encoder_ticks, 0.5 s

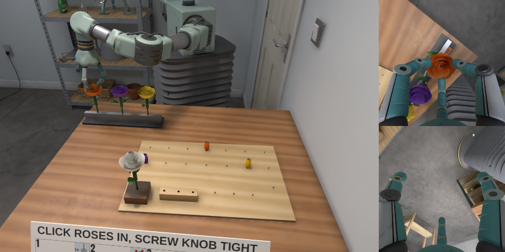R joints -1 136 7 108 -74 97 79, 348 -400 343, 0 0 -100, 0 100 0, 142, tips 0 -82 147, 71 41 147, -71 41 147. L joints 96 42 -83 93 -130 119 -40, 550 244 187, 11 0 -99, 64 -77 7, 47, tips 0 32 146, 27 -16 147, -27 -16 147. Torso joints 313. Base. Camera 492 1307 672, -28 -76 -58, -94 34 0
2040,3597,2131,3282,1211,3152,2942,142,0,-82,147,71,41,147,-71,41,147,3135,2531,1108,3111,564,3406,1598,47,0,32,146,27,-16,147,-27,-16,147,313,0,0,2048

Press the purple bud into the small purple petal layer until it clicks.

2041,3597,2131,3283,1211,3152,2943,142,0,-82,147,71,41,147,-71,41,147,3182,2643,1083,3139,593,3431,1505,47,0,31,146,28,-16,147,-27,-16,147,313,0,0,2048
